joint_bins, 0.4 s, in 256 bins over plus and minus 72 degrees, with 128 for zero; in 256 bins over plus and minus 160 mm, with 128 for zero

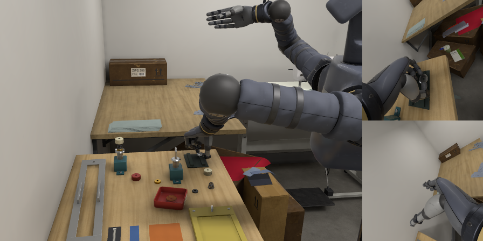R joints 120 72 -68 137 -126 97 -28, 463 -292 462, 91 37 -17, 37 -93 -4, 96, tips 15 -12 123, 21 106 124, 4 106 125, -13 107 122, -28 104 102. L joints 101 12 -116 106 54 -40 67, 476 -98 9, 3 -3 -100, -66 75 -4, 13, tips 18 -26 106, 17 -65 108, 6 -43 67, -10 -40 61, -21 -40 54. Torso joints 626. Base. Camera 345 1055 545, 16 -93 -33, -98 -17 1

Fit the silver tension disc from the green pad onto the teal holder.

128 128 128 128 128 128 128 255 128 128 128 128 128 128 128 128 128 128 128 128 128 128 128 135 129 130 130 138 127 123 26 128 128 128 128 128 128 128 128 128 128 128 128 128 128 128 129 128 128 128
